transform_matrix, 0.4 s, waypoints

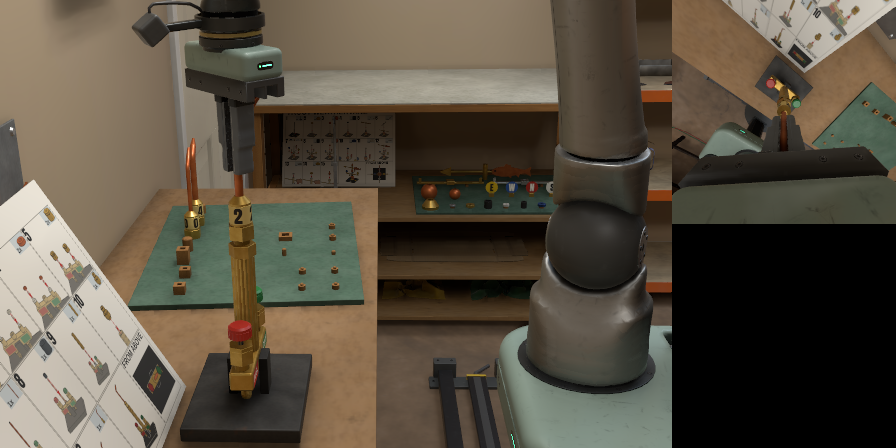R 444 100 294, 0 0 -100, 69 -72 0, 8. Base. Camera 291 985 549, 5 -94 -35, -100 -5 -2
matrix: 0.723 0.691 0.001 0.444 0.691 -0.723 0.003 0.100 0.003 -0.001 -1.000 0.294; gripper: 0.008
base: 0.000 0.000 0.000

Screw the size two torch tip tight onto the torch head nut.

matrix: -0.154 0.988 -0.001 0.444 0.988 0.154 0.002 0.101 0.003 0.000 -1.000 0.293; gripper: 0.000
